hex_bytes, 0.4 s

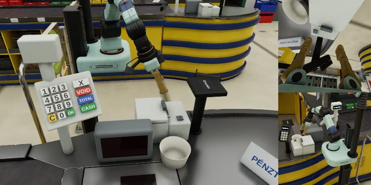R 82 413 682, 41 91 4, -9 0 100, 70. Camera 651, 0 55 83, 100 0 0

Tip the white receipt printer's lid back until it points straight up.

8B18039868008008004D1
